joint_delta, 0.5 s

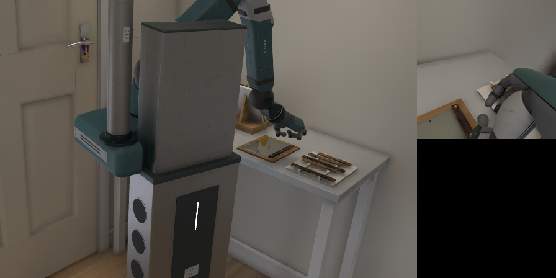R joints 98 38 129 -34 46, 19 -516 67, 38 -36 -85, -69 -72 0, 7, tips 18 31 107, 18 63 108, 6 43 74. Torso joints 606. Base. Camera -989 686 681, 71 -59 -39, -61 -78 9

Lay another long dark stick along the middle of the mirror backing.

R499500499501500501t500500500i500500500m500500500 B343480650
